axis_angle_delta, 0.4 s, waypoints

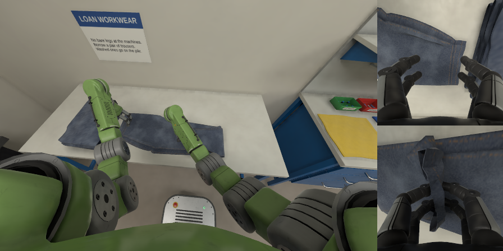R 497 53 45, 0 -25 -97, 0 97 -25, 1, tips 18 -12 145, 18 5 143, -18 8 144, -18 -10 144. L 520 453 150, 0 0 -100, 0 100 0, 76, tips 19 46 147, 18 -46 146, -18 -46 146, -18 46 146. Base. Camera 106 9 768, 56 5 -82, 9 -100 0

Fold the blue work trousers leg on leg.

right position: 0.0 2.3 -0.2; rotation: 1.00 0.01 0.00 9.7; gripper: 0.0; thumb: 0.0 1.9 -1.0; index: 0.0 -2.2 -1.3; middle: 0.0 -2.6 -1.5; ring: 0.0 2.7 -1.5
left position: 0.0 0.0 0.0; gripper: 7.6; thumb: 0.0 0.0 0.0; index: 0.0 0.0 0.0; middle: 0.0 0.0 0.0; ring: 0.0 0.0 0.0
